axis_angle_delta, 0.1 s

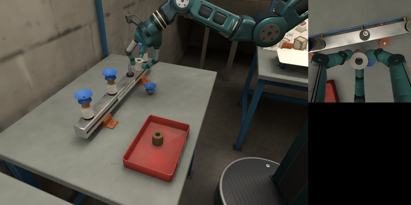R 676 -133 152, 32 -21 -93, -87 -45 -20, 29, tips 0 -24 152, 19 11 151, -20 11 151. Camera 652 560 477, -4 -80 -59, -100 4 1

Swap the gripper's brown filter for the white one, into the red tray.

position: 2.8 -3.2 1.2; rotation: 0.23 0.25 -0.94 0.8; gripper: 1.4; thumb: 0.0 0.7 -0.3; index: -0.8 -0.6 -0.3; middle: 0.8 -0.5 -0.4
